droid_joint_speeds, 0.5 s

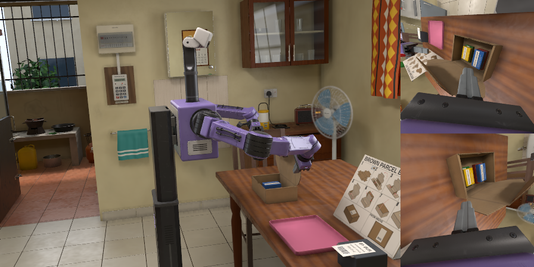R joints 71 66 95 103 -41 -65 40, 488 -175 943, 2 71 -71, 2 71 71, 0. L joints 71 79 100 115 -35 -73 42, 435 208 991, -1 -71 -71, 2 71 -71, 0. Torso joints 783. Base. Camera -241 -1903 1476, 16 97 -18, 98 -18 -6

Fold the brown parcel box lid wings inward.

[0.02, -0.24, 0.04, -0.32, 0.05, -0.11, -0.01, 1.00, -0.11, -0.46, 0.05, -0.86, 0.12, -0.27, -0.28, 1.00, 0.001, 0.000, 0.000, 0.000]
